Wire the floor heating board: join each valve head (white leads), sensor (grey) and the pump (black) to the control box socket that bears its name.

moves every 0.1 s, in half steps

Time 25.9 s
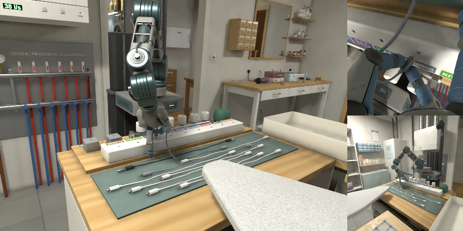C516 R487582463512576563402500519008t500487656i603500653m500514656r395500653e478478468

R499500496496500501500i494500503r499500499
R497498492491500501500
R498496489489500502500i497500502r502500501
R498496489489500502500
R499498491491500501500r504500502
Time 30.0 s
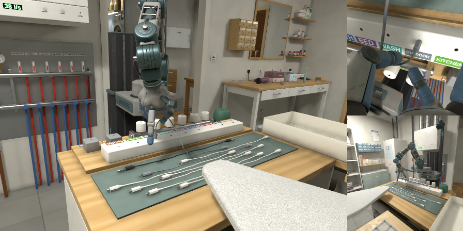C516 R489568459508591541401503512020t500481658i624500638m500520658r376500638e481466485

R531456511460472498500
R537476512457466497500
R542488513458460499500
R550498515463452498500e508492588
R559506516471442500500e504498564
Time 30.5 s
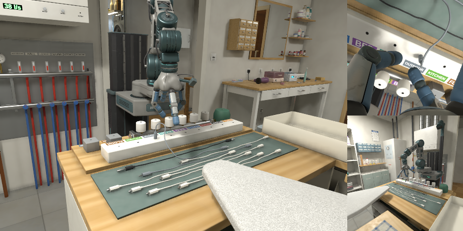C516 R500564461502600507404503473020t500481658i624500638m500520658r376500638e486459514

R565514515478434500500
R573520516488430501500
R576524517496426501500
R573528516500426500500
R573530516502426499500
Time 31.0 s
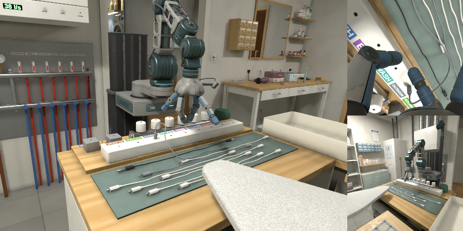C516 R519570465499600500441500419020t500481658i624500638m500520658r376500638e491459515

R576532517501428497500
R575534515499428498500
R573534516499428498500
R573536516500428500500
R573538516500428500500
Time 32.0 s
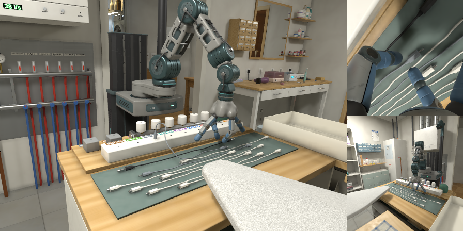C516 R554592473499600500553501415020t500481658i624500638m500520658r376500638e519468500

R507520503
hold
hold
hold
hold
R504510492500504500500
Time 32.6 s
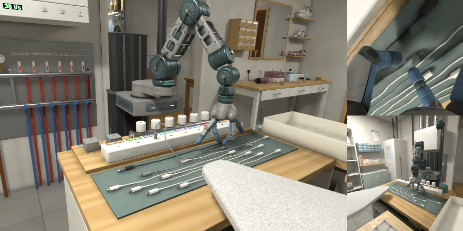C516 R554593473500600500555500416020t500481658i624500638m500520658r376500638e520470499

R510520486500508500500
R508522490
R502514499
R497506507
R493502512
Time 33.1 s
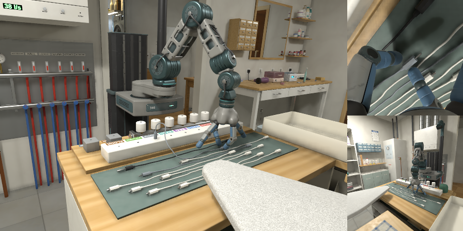C516 R555597472500600500552500415020t500481658i624500638m500520658r376500638e523472496

R490500514
R490500514
R498500504
R504504495
R504510492
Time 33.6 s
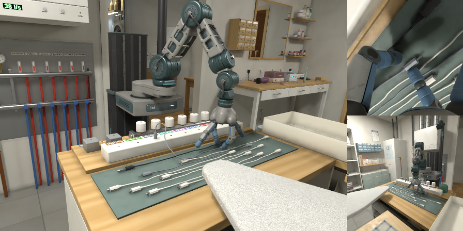C516 R554597473500600500552500415020t500481658i624500638m500520657r376500638e523472497

R502512496
R500508500
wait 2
R500502500t500499500
hold
R500498500
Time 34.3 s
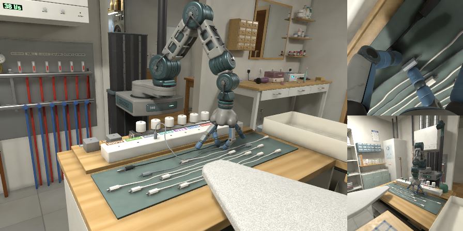C516 R554598473500600500552500415020t500481657i624500638m500519657r376500638e524473496

R500496500
R502498496
hold
R501504497
R500504500
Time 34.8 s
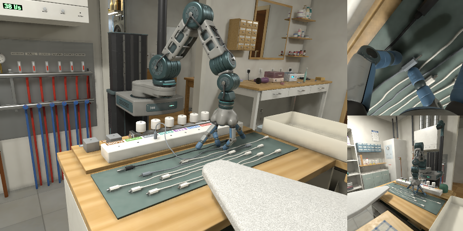C516 R555598472500600500552500415021t500480657i624500638m500519657r376500638e524473496

hold
R500502500
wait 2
Rt500505500m500495500
hold
Rt500505500m500495500
Rt500501499i499500501m500497498r501500501
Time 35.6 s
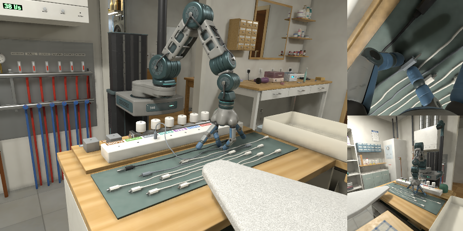C516 R555598472500600500552500415014t500485658i624500638m500517658r376500638e524473496

Ri496500503m500496497r504500503
Rt500503499i495500504m500494498r505500504
Ri495500504m500495499r505500504
hold
Ri497500503r503500503
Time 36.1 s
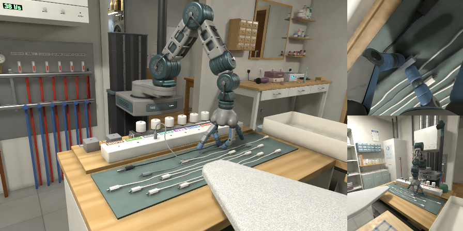C516 R555599472500600500552500415009t500486657i619500642m500513657r381500642e524473496

Rt500502499i497500503r503500503
Ri496500503r504500503
Ri495500504r506500504
R500496500
R500490500
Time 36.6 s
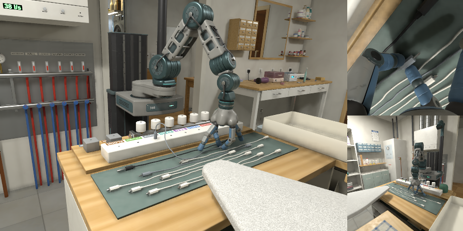C516 R555598472500600500552500415008t500486657i613500647m500513657r388500647e524473496

R500478500
R500462500
R496436501501498502500
R487420502502494503500
R460426505507484510500
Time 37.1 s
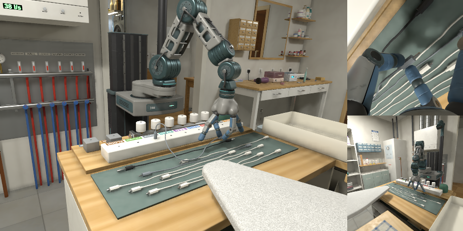C516 R554586472499600501554501416008t500486657i612500648m500513657r389500648e516467502

R431446508512472518500
R412472508520464523500
R406490510523460523500
R410504512522462522500
R418512511520466520500
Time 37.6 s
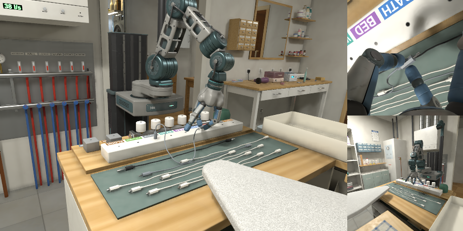C516 R532578475480597512575523438008t500486657i612500648m500513657r389500648e507464501

R440520506517476515500
R462526504511486509500
R482528502506492506500
R494524502
R498518501
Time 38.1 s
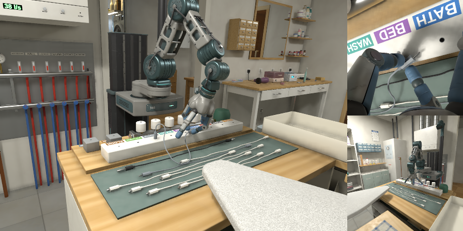C516 R522584477471594518580535451008t500486657i612500648m500513657r389500648e509467496

R498514501
R497510499506504494500
R496510498515508490500
R495510496525510483500
R495510496533514481500
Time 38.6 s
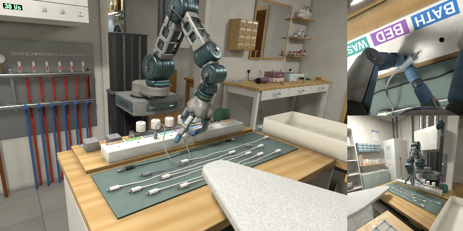C516 R522586477478593528580534451009t500485657i612500648m500512656r389500648e507468490

R492510496538516477500
R492510496541518475500
R493510497538518475500
R494510499532514479500
R496506501520508487500
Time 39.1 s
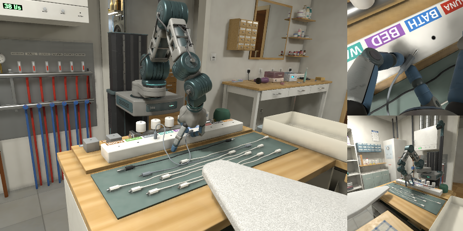C516 R521587476501581559580535451010t500484658i612500648m500513657r389500648e497477472

R498500501
R501492502
R502482499
R502484499
Rm500495497
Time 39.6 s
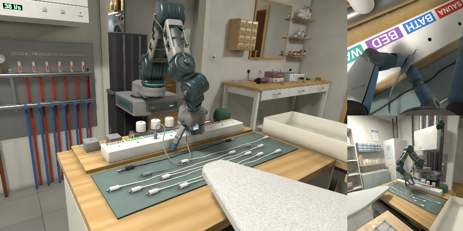C516 R521585476504579561580534451010t500486657i612500648m500514657r388500648e496477471

hold
hold
hold
R500460500t500505498i499500500m500492497r502500502
R499418498500502500500i497500502m500491496r504500503
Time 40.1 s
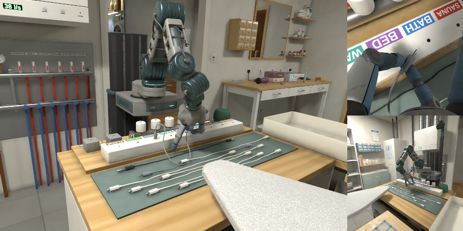C516 R522582475504579561580534451009t500486657i612500648m500513657r389500648e495476473

R490396499499508503500i494500504r507500504
R482394498499518510500i493500504r507500504
R464408493499534520500t500505497i494500504r508500504
R446430490500548529500i495500503r507500504
R432456488502560532500i495500502
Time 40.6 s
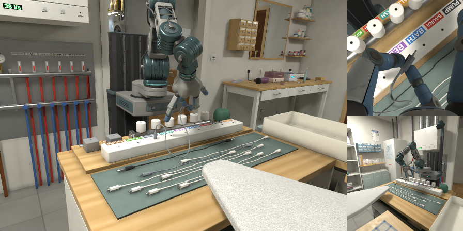C516 R515557474508581558561542433008t500486657i604500653m500513657r399500654e487465487

R431478486502566535500t500505498i498500501r504500502
R429492487502568535500i498500501
R429500487503566534500i496500502
R428506485504566531500i497500501
R430510484504568531500
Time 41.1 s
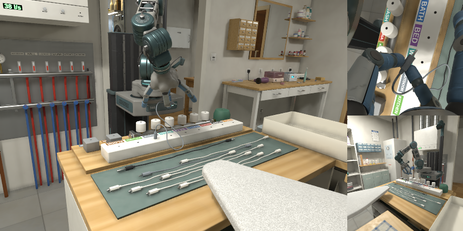C516 R496555470517584552498553415008t500486657i598500656m500513657r403500656e478462493

R431512486505568530500
R432514488507568529500
R431516486508568531500
R431516486509568528500
R431518486510568527500
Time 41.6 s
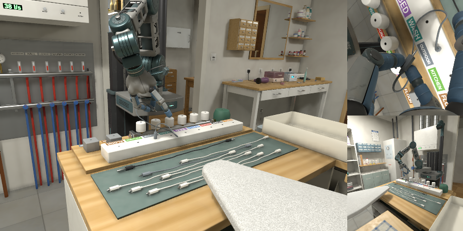C516 R478559467526586545436550442008t500486657i598500655m500513657r403500656e470462494

R431518486512568526500
R431520486514568524500
R431522486514568522500
R431522486514568522500
R431522486516568521500
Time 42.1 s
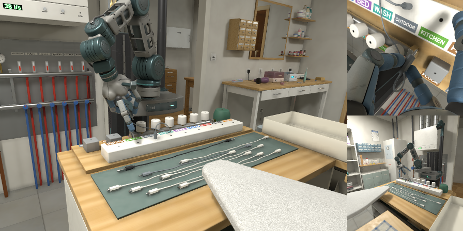C516 R461564463533586538408538494008t500486657i598500655m500513657r403500656e460464490

R432524485518568519500
R432526485519568518500
R431526486520568516500
R432526488522568514500
R432530488523568513500
